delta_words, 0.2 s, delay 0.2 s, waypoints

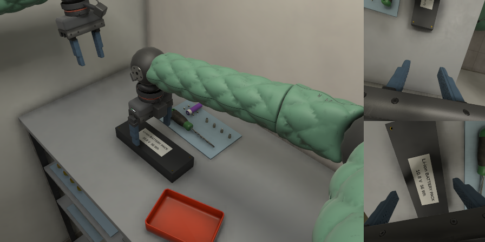R -61 614 641, 0 100 0, 70 0 72, 103. L -235 470 779, 15 98 -13, -70 1 -72, 52. Base. Camera 698, 2 67 74, 100 -4 0

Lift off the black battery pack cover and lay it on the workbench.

R right 2 down 38 near 1 tipaway 0 L left 1 B500500499
